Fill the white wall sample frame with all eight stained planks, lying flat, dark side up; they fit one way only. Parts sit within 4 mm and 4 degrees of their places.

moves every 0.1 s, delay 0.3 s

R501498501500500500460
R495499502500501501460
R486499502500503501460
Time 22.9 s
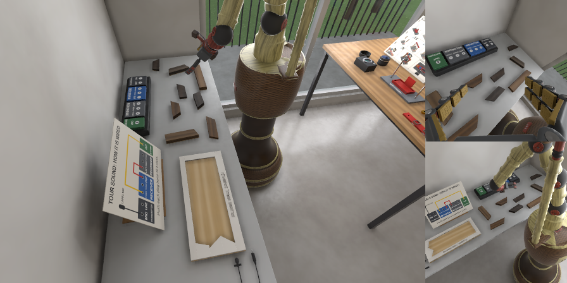C550 R477656508453573550545472585132e551522520

R473499504500505502500
R459500508500508503500
R451501512499509504460
R449502515500509505460
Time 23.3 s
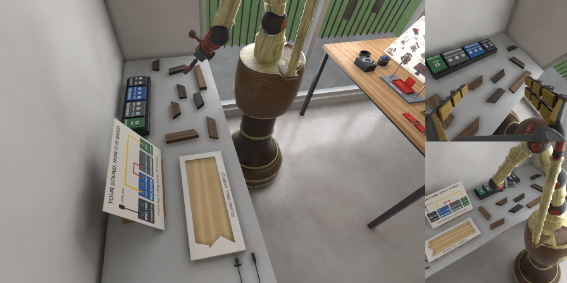C550 R471656509454572552549472582127e546523518

R452502519500509505460
R454503522500508505463
R456503526500508505500
R457505529501508505500
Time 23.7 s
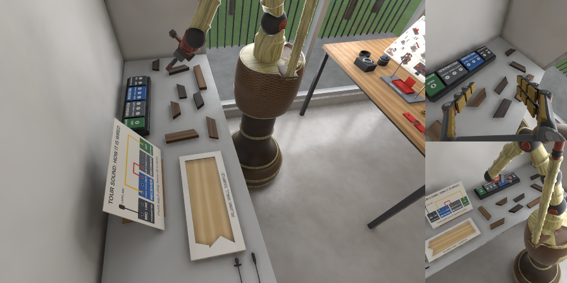C550 R451658514458571557560474575097e535528516

R459506532501508504500
R461508534501508504500
R463508537501508505500
R466509539501508505500
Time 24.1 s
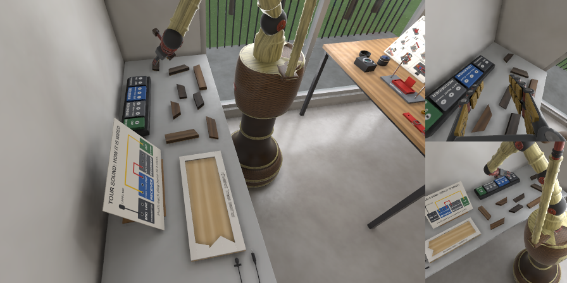C550 R429661527464568564572478565064e518537517

R469510541501507504500
R472511542501507504500
R474513544501507504500
R477514545501507504500
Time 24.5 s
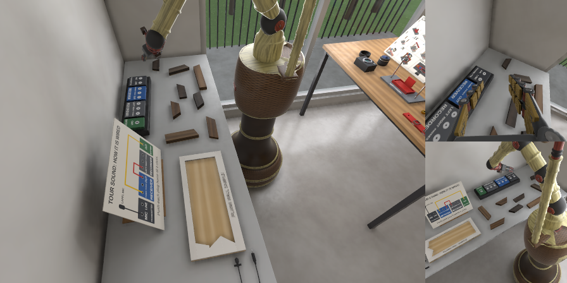C550 R414666543468565569581481555064e505546522

R479515546501507504500
R482516547501507504500
R485517548502507503500
R487518548502507503500
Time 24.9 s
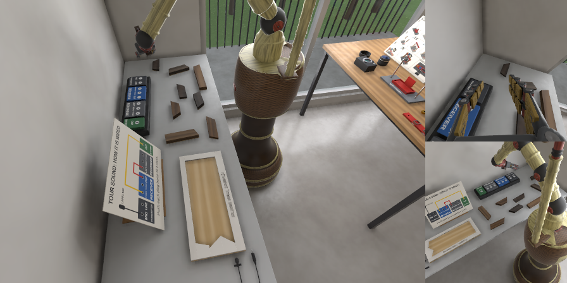C550 R402673563474563573588484545064e494555530

R490520548502507504500
R493521548502506504500
R495522547501506503500
R497523546501506503500
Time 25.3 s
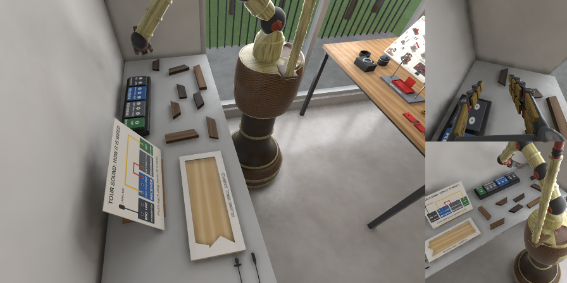C550 R396681584480560577593487534064e484565539

R499526545502506503500
R501529544502505502500
R503531542502505502500
R505533540502505503500
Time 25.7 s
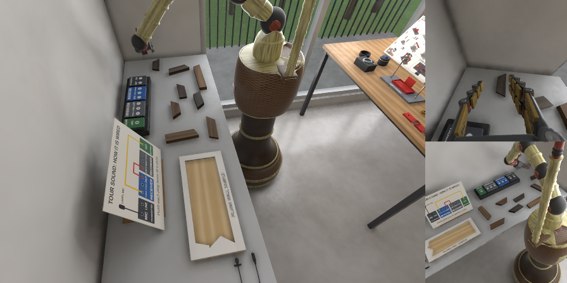C550 R394692604486558580596490525064e478576549

R506536536502504503500
R507539531501504502500
R506537522501503501500
R504532512
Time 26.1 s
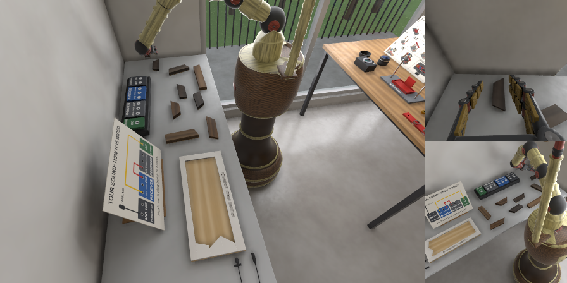C550 R395708622490556582598492516064e472591559

R503520504
R502507500500500501500
hold
hold
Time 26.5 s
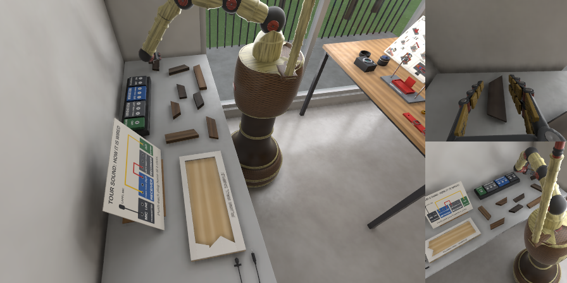C550 R397722629493555583599493513064e469603563

hold
hold
hold
R502496499
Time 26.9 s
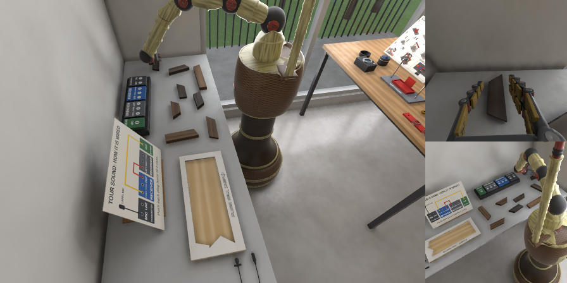C550 R397722629493555583599493513064e469603563

hold
hold
R502498499
hold
R501499499
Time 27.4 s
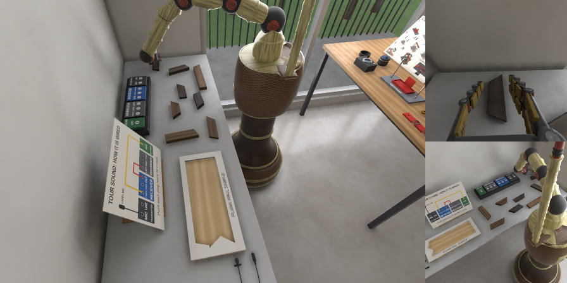C550 R397722629493555583599494513064e469603563

R501503498
R502508497
R502512497
R501513498
R501511499
R502508499
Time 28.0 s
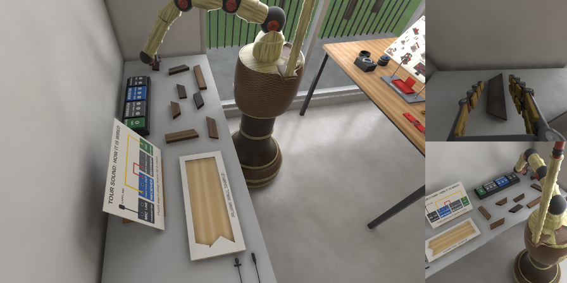C550 R397725628493555583599493513064e469606562

R502504499
R502502499500500501475
R501500500
R501500500
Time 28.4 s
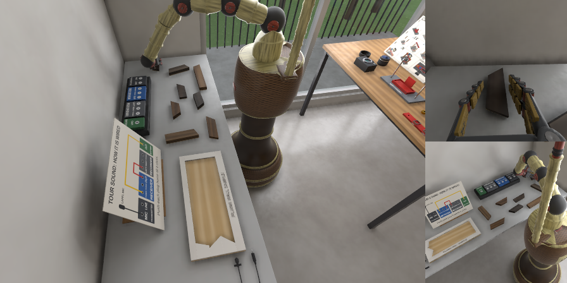C550 R397730628493555583599493513064e468610562

hold
hold
hold
hold
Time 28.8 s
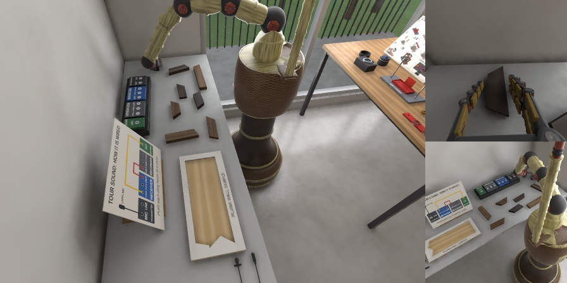C550 R397731628492555583599494513064e468611562

hold
hold
hold
hold
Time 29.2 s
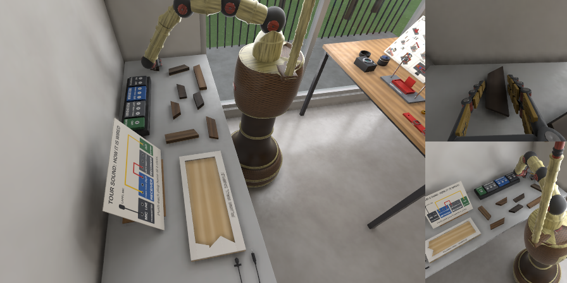C550 R397731628492555583599494513049e468611562

hold
R504488496501501500500
R507478490501502500500
R515473476500506500500
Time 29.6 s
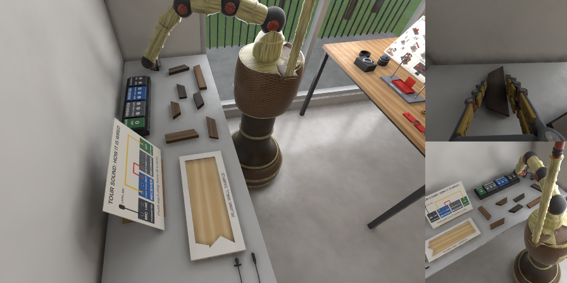C550 R397731628492555583599494513048e468611562

R524473464500511500500
R528477456500513499500
R530483454500514499500
R531488453500514499500
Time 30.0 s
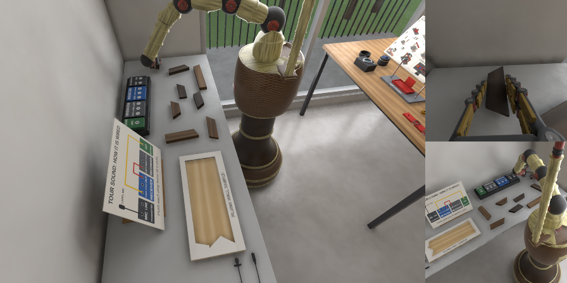C550 R400725623495555584599494509047e469604559

R532490453500515499500
R532491453501515499500
R532492453500516500500
R532493453500516500500
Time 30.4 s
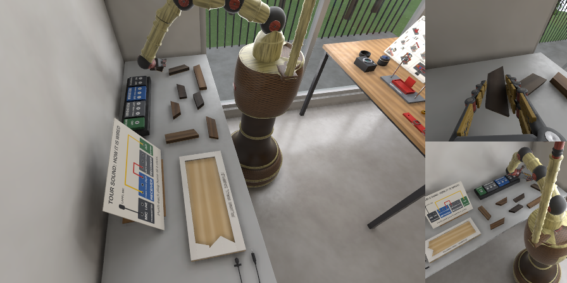C550 R414717601513555582599494488047e471596544

R532494453500516499500
R532495453500516499500
R532495453500517499500
R532496453500517499500
